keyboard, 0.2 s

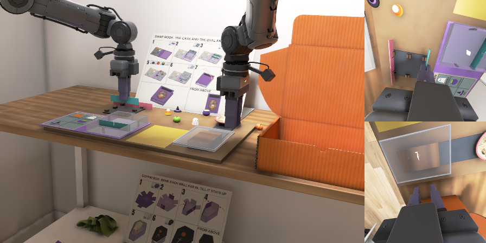R 142 289 1027, 0 100 0, 41 0 91, 28. L -180 298 1312, 0 100 0, -41 0 -91, 1. Base. Camera 376, 1 28 96, 100 -3 0

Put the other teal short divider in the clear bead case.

L> d6 r1 s48 x1
